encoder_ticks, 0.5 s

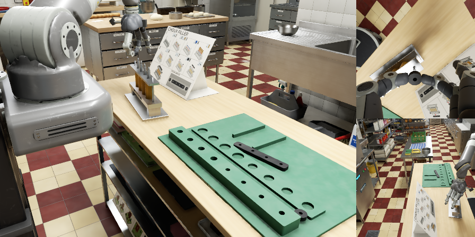R joints -45 62 22 48 -46 85 -5, 498 608 1041, 2 1 -100, 73 68 2, 23, tips 0 -26 158, 30 94 177, 0 21 160, -30 94 176. Torso joints 869. Base. Camera -19 -650 1375, 46 78 -44, 86 -51 0
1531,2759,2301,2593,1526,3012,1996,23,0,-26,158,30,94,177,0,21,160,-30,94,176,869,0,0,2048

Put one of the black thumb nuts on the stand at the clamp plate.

1534,2761,2303,2601,1529,2994,2005,9,0,-19,155,30,94,177,0,10,155,-30,94,176,869,0,0,2048
